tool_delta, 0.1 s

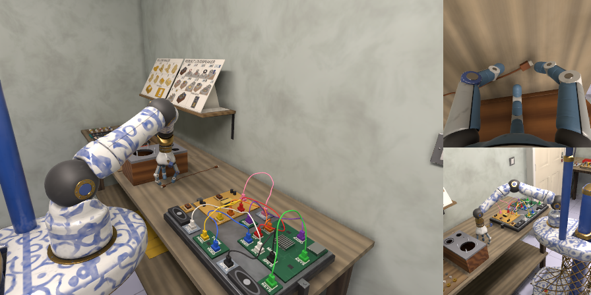R -258 554 1106, -3 100 1, -100 -3 7, 52, tips 0 -34 150, 36 21 147, -23 14 148. Base. Camera 588, 1 33 95, 100 -2 0

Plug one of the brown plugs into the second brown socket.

R498497511502502500491t500510501i500500500m505497501
